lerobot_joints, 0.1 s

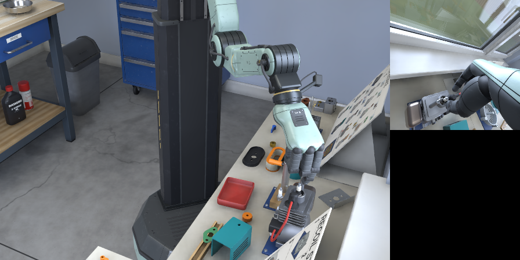R joints 2 27 87 0 -77 0, 748 -1 232, 0 0 -100, 100 -3 0, 15, tips 20 31 149, 20 78 150, 8 53 90, -13 48 80. Torso joints 789. Camera 1487 -505 887, -80 27 -53, 31 95 0
{"j1.pos": 1.8, "j2.pos": 26.9, "j3.pos": 86.9, "j4.pos": -0.1, "j5.pos": -76.9, "j6.pos": -0.1, "grip.pos": 13, "thumb_x.pos": 19.6, "thumb_y.pos": 31.4, "thumb_z.pos": 148.7, "index_x.pos": 20.5, "index_y.pos": 78.5, "index_z.pos": 149.9, "middle_x.pos": 8.1, "middle_y.pos": 52.5, "middle_z.pos": 90.0, "ring_x.pos": -13.4, "ring_y.pos": 48.2, "ring_z.pos": 80.1, "t1.pos": 788.6}

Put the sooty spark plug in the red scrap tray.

{"j1.pos": 1.7, "j2.pos": 25.8, "j3.pos": 84.5, "j4.pos": -0.1, "j5.pos": -73.2, "j6.pos": 0.0, "grip.pos": 8, "thumb_x.pos": 19.6, "thumb_y.pos": 36.4, "thumb_z.pos": 148.7, "index_x.pos": 20.4, "index_y.pos": 76.5, "index_z.pos": 149.6, "middle_x.pos": 8.0, "middle_y.pos": 52.7, "middle_z.pos": 90.4, "ring_x.pos": -13.2, "ring_y.pos": 48.2, "ring_z.pos": 80.4, "t1.pos": 788.6}
